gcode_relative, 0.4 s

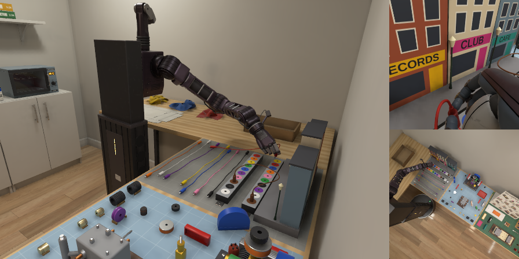R 107 -721 76, 37 -49 -79, -78 -62 2, 2, tips 14 28 90, 16 49 92, 6 38 53, -8 36 47, -18 35 43. Base. Camera -793 -968 490, 75 56 -35, 61 -79 3

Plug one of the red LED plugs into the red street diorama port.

G91 G1 X-3.4 Y-0.8 Z-13.1 A-8.8 B-6.7 C-5.0 S0.0
